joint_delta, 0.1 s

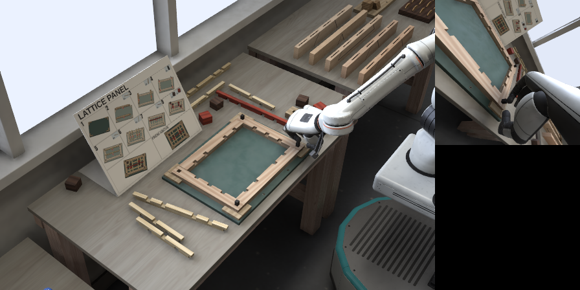R joints -62 6 118 -74 81 57, 408 298 38, 3 -42 -91, 100 -2 5, 10, tips 24 44 154, 25 89 157, 9 62 105, -14 57 94, -30 56 85. Torso joints 324. Base. Camera -255 1600 1318, 47 -58 -67, -78 -62 0

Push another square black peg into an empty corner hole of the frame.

R505482489501520465501t500499500i499500500m500500500r500500500l500500500 B500500500
